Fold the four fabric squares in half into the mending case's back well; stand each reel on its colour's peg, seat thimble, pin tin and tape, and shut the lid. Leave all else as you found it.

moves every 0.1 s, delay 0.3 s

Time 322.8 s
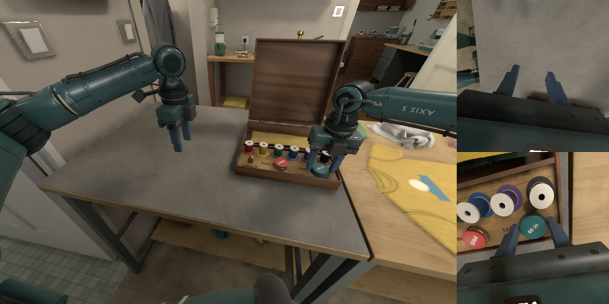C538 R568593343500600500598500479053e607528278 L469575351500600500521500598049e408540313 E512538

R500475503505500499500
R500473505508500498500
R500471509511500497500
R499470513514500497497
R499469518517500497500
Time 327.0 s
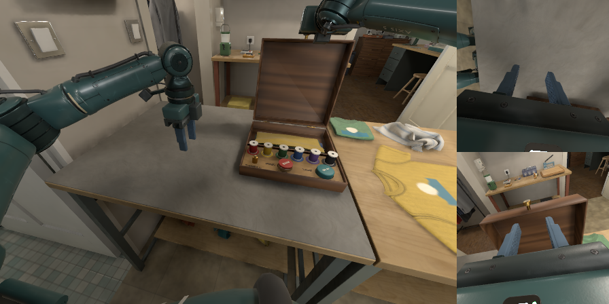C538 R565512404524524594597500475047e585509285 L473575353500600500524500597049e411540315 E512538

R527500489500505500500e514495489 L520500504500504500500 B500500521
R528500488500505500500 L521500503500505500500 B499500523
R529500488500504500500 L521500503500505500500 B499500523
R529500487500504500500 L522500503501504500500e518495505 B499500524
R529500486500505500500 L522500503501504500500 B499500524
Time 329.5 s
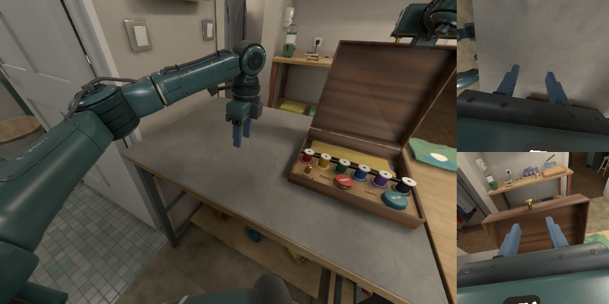C538 R614511379549524584587500450047e613509262 L511575355500600500550500587049e446537322 E512538

R512502525503500499500
R513502526503500499500
R513502525502500499500
R511501523502500499500
R509501518502500499500
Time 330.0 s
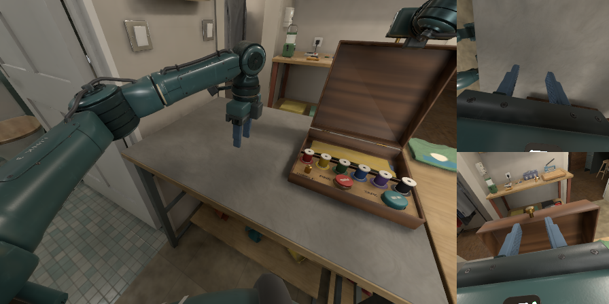C538 R619512389550521584586500449044e609511268 L511575355500600500550500587049e446537322 E512538

R505501510
R502500503
hold
hold
hold
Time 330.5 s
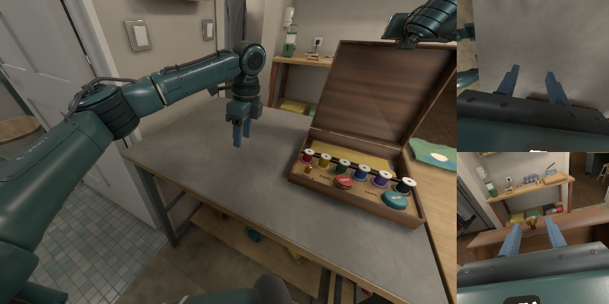C538 R623513398550518585586500449044e603515277 L511575355500600500550500587049e446537322 E512538

hold
R502501504501500500497
R504502508501500500494
R506503511
R507502512
R506502512
R505503510
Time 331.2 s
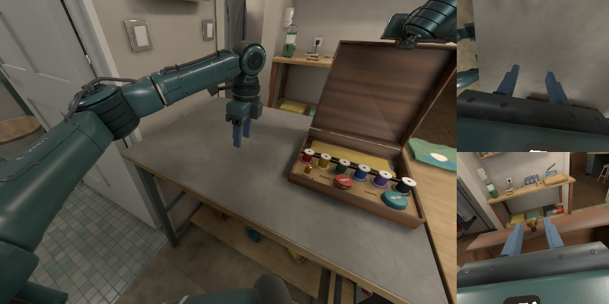C538 R624513399550517585586500449038e602516278 L511575355500600500550500587049e446537322 E512538

hold
R501500502
hold
R500500500499500500493
hold
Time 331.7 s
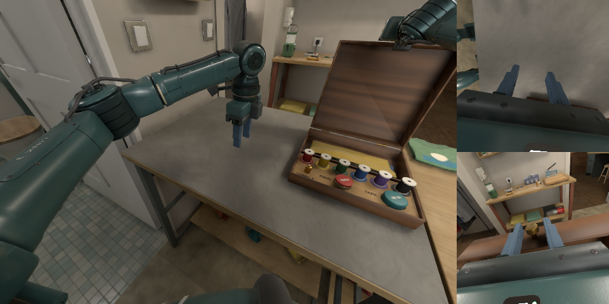C538 R627514404550517585586500449038e596519284 L511575355500600500550500587049e446537322 E512538

R500500500500500500493
R499500500500500500493
R500500500500500500493
R500500500500500500493
hold
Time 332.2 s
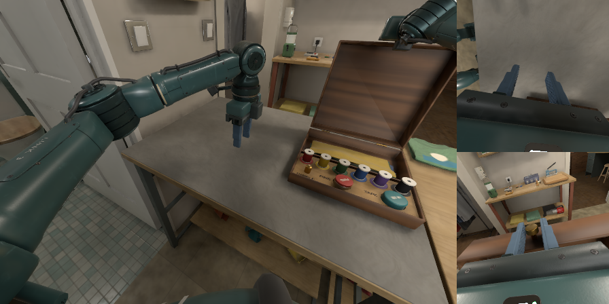C538 R627514404550518585586500449027e595519284 L511575355500600500550500587049e446537322 E512538

hold
R501500500500500500493
R501500500500500500504
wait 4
R497498494
R493497488498500501500
R489496483497500502500
R488496480497500502500e515485482
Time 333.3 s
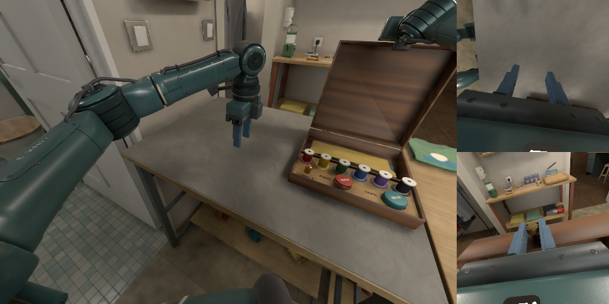C538 R627514404550518585586500449022e595519284 L511575355500600500550500587049e446537322 E512538

R486497478496500502500
R485497476496500502500
R484498475496500503500
R484499474496500503500
R484500474495499503500
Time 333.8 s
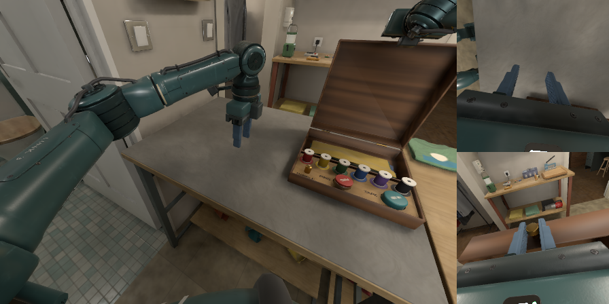C538 R621512394550524583586500449022e603513276 L511575355500600500550500587049e446537322 E512538

R484501474495499503500
R484503475496500502500
R484503475496500502500
R485503477496500502500
R487504480496499502500e505494488
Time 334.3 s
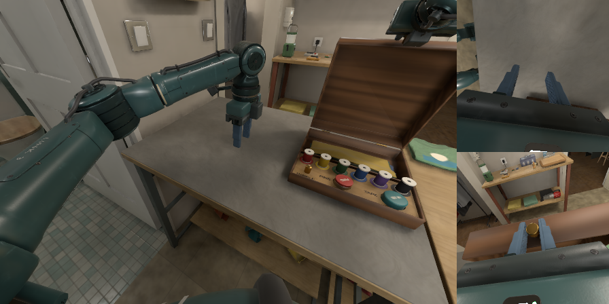C538 R613513381548534581586500449022e610508266 L511575355500600500550500587049e446537322 E512538

R488503483497499502500
R490503486498500502500
R494501491499500501500
hold
hold
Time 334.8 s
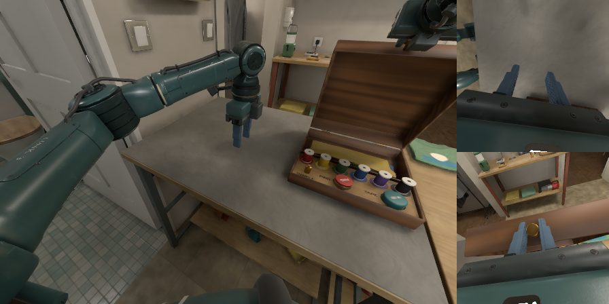C538 R606516370547540578586500449022e613506260 L511575355500600500550500587049e446537322 E512538

hold
hold
R495501493499500501500
R490504486498500502500
R487507480497500502500
R486509478496499502500
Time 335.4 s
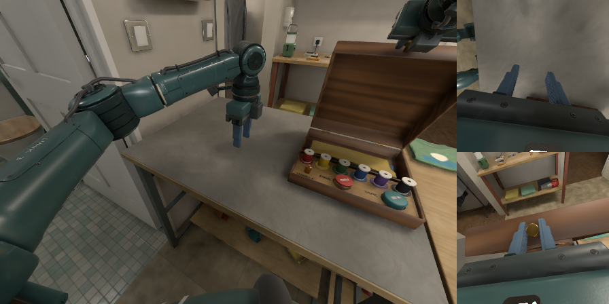C538 R606516368547542578586500449022e614506259 L511575355500600500550500587049e446537322 E512538

R485511476495499502500
R484514475495500503500
R483516474495500503500e504498490
R483518473495500503500
R483520473494500503500
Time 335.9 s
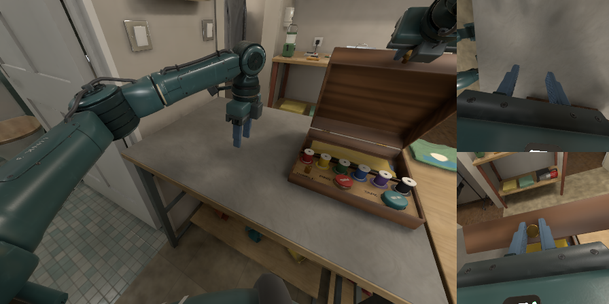C538 R599521358545548575586500449022e616506255 L511575355500600500550500587049e446537322 E512538

R483521474494500504500
R484521476494500504500
R485521478495499503500
R486520480495499503500
R488520481495500503500
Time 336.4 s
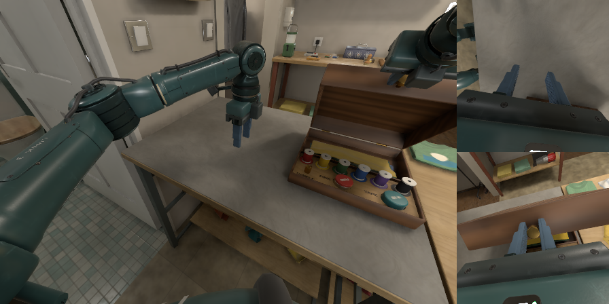C538 R592530345543557570586500448022e619507250 L511575355500600500550500587049e446537322 E512538

R489517484496500502500
R491514487497500502500e501500498
R494508492
hold
hold
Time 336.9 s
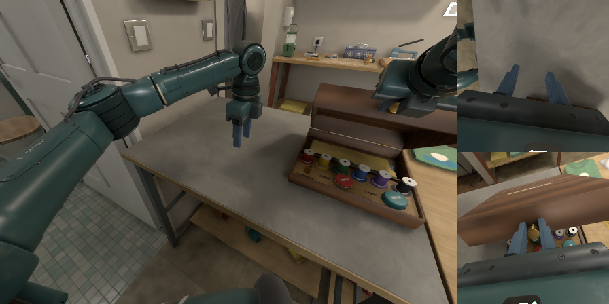C538 R586542335540565565586500448022e621509249 L511575355500600500550500587049e446537322 E512538

hold
R496504495
R493510491499500501500
R492516488498499501500
R491519487498499501500
R491522486498500501500
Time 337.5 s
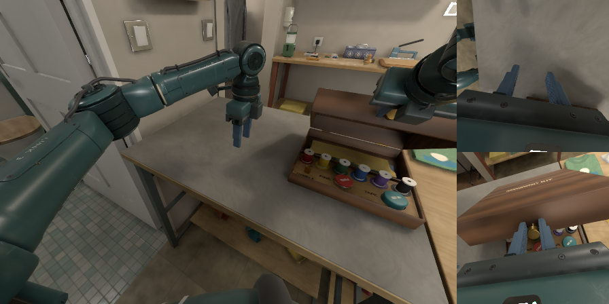C538 R585544333539566565586500448022e621509248 L511575355500600500550500587049e446537322 E512538

R491525486498500501500
R491527487497500502500e501504503
R491530487e501505504
R492531488497500502500e501507506
R493532489497500502500e501509507
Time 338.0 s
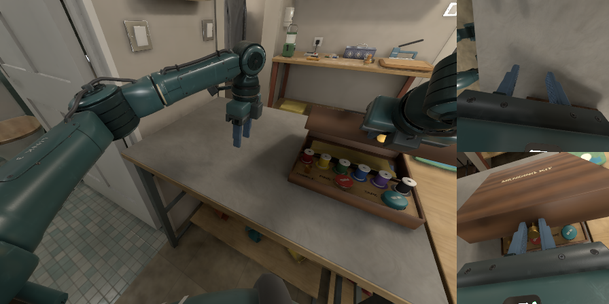C538 R581555327538567563586500449022e622512249 L511575355500600500550500587049e446537322 E512538

R494531491497500502500e500509508
R495530493497500502500e500510508
R496528494e499509508
R496526496498500501500
R497522497498500501500
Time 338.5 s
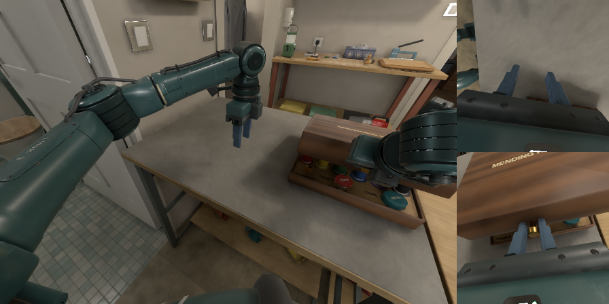C538 R578571321536571561586500448022e623516253 L511575355500600500550500587049e446537323 E512538

R498518498498500501500
R499511499
hold
hold
hold
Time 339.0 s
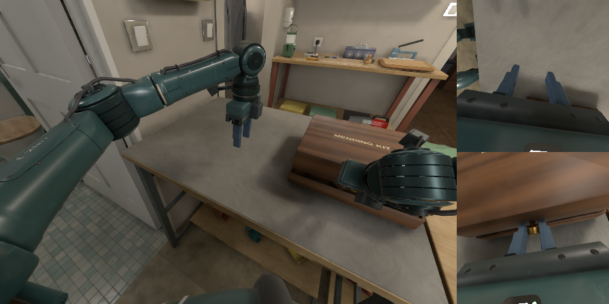C538 R576583319535573559586500449022e622520256 L511575355500600500550500587049e446537322 E512538

R499501501
R499502501
R499503501
R500504501
R500504501
R500504501
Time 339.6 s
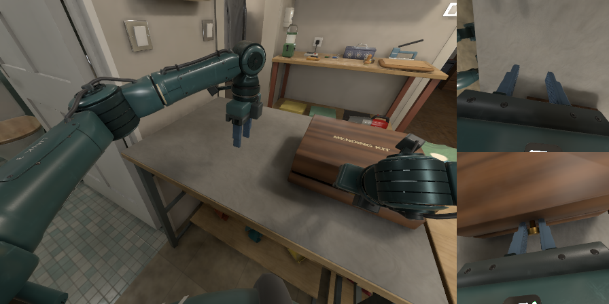C538 R576585319535573558586500449022e622521257 L511575355500600500550500587049e446537323 E512538

R500505501
R500505501
R500504501
R500505501
hold
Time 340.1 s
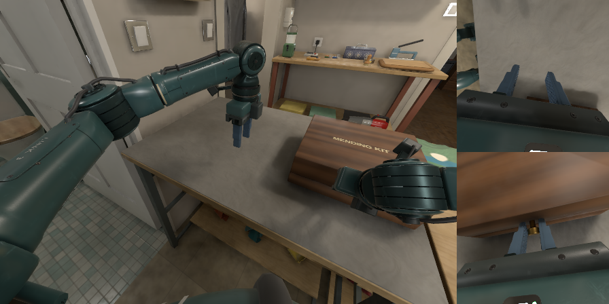C538 R576587318535573558586500449022e622522258 L511575355500600500550500587049e446537323 E512538

hold
R500503500
R499502500499500501519
R499501500
hold
hold
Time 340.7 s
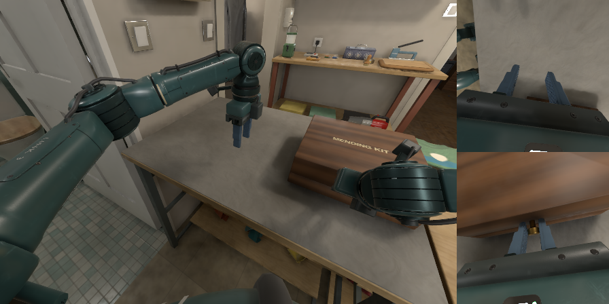C538 R576587319535573559586500448022e622522258 L511575356500600500550500587049e446537323 E512538

R500499500
R498493496499500500500
R496486492498499501508
R496481490497500501500e501488491
R497479489496500502521e502487488
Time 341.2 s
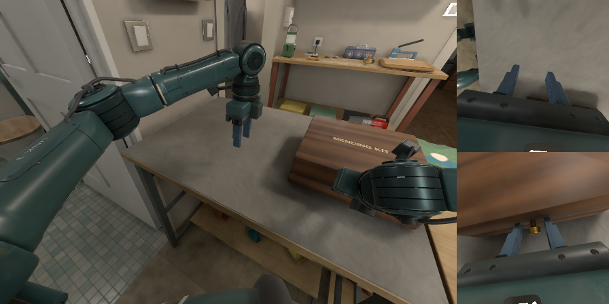C538 R576587318535574558586500448041e622522258 L511575355500600500550500587049e446537322 E512538

R501477486494500504500e506490480
R508475482492500505518e511495471
R514476479490500506500e514501465
R518478478489500506515e514506464
R520483479490500506500e513510466
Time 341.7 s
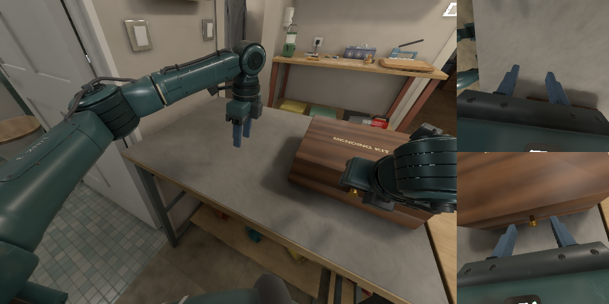C538 R575577313532578553586500449062e624517252 L511575355500600500550500587049e446537322 E512538

R521486479490500506511e511512469
R522488478491500505500
R524489478491500505508
R525491479491500505500
R525492479492500504505
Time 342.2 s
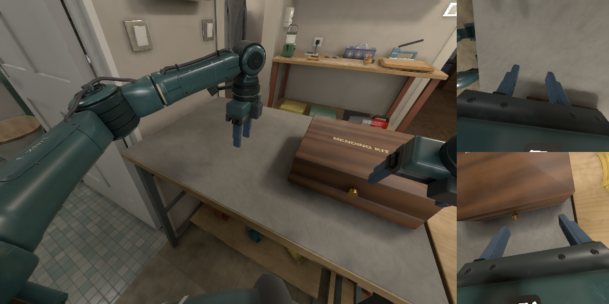C538 R584566302522590538586500449094e631521234 L511575355500600500550500587049e446537322 E512538

R525494480493500503500
R524496482493500503503
R522498485494500503500
R518500487496500503500
R511500492
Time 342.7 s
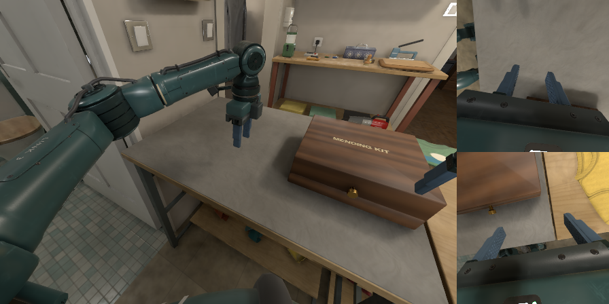C538 R597562290514596524586500449107e634530220 L511575355500600500550500587049e446537322 E512538

R504500497499500500500
hold
hold
hold
hold
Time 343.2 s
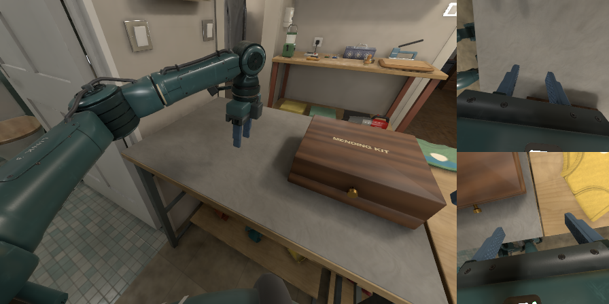C538 R604561285510598518586501449110e634536214 L511575355500600500550500587049e446537322 E512538

hold
hold
hold
hold
hold
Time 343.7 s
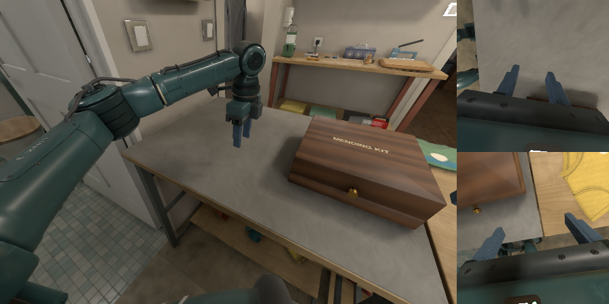C538 R604561285510598518586500449110e634536215 L511575355500600500550500587049e446537322 E512538

hold
hold
hold
hold
hold
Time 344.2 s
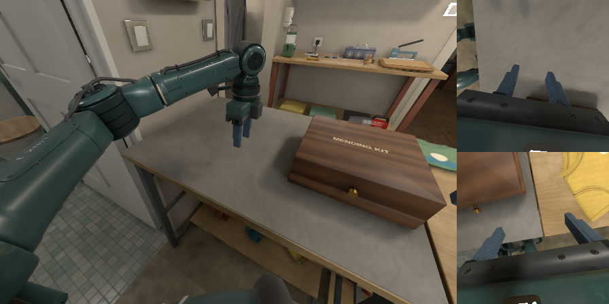C538 R604561285510598518586500449110e634536215 L511575355500600500550500587049e446537322 E512538

done
